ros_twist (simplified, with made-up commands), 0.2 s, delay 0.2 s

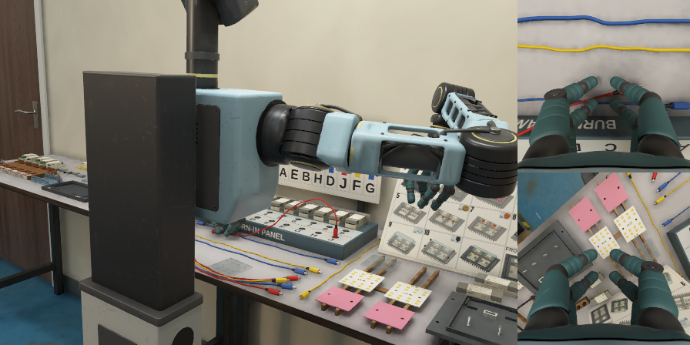R 382 -351 235, -17 12 -98, 58 82 0, 16, tips 19 -16 131, 19 16 131, -19 16 131, -19 -16 131. L 428 231 21, -6 0 -100, 0 100 0, 16, tips 19 16 131, 19 -16 131, -19 -16 131, -19 16 131. Base. Camera -637 -619 504, 80 56 -22, 58 -82 3

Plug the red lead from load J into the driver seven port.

right_twist: {linear: {x: 0.000, y: 0.000, z: 0.000}, angular: {x: 0.00, y: 0.00, z: 0.00}}
right_gripper: {position: 0.016}
right_thumb: {thumb_x: 0.000, thumb_y: 0.000, thumb_z: 0.000}
right_index: {index_x: 0.000, index_y: 0.000, index_z: 0.000}
right_middle: {middle_x: 0.000, middle_y: 0.000, middle_z: 0.000}
right_ring: {ring_x: 0.000, ring_y: 0.000, ring_z: 0.000}
left_twist: {linear: {x: -0.069, y: -0.004, z: 0.048}, angular: {x: 0.00, y: 0.00, z: 0.00}}
left_gripper: {position: 0.016}
left_thumb: {thumb_x: 0.000, thumb_y: 0.000, thumb_z: 0.000}
left_index: {index_x: 0.000, index_y: 0.000, index_z: 0.000}
left_middle: {middle_x: 0.000, middle_y: 0.000, middle_z: 0.000}
left_ring: {ring_x: 0.000, ring_y: 0.000, ring_z: 0.000}
cmd_vel: {linear: {x: 0.000, y: 0.000}, angular: {z: 0.00}}
